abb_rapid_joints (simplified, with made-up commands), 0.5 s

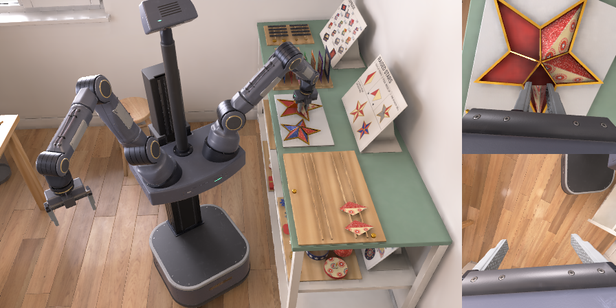R joints 41 -2 -1 86 -15 82 -42, 283 -515 292, 0 0 -100, 0 100 0, 110. L joints 70 28 -35 92 14 41 -121, -16 661 34, -16 5 -99, 27 96 0, 24. Torso joints 536. Base. Camera 1306 -501 1355, -64 36 -68, 51 86 -3
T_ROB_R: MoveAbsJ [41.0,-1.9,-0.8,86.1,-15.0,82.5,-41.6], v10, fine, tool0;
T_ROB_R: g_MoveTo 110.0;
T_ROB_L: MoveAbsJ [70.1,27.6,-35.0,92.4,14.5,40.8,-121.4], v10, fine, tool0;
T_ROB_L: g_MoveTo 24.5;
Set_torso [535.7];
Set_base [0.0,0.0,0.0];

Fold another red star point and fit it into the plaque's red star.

T_ROB_L: MoveAbsJ [70.0,27.7,-35.0,92.3,14.5,40.8,-121.4], v10, fine, tool0;
T_ROB_L: g_MoveTo 49.8;
Set_base [0.0,-0.1,0.0];
